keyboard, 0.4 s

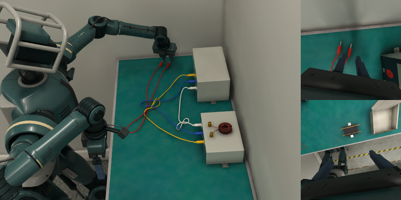R -222 987 857, 0 100 0, 1 0 -100, 110. L -9 1285 1774, 12 94 33, 94 -1 -33, 30. Base. Camera 1344, -5 66 75, 100 8 0

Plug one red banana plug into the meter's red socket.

L> f34 w12
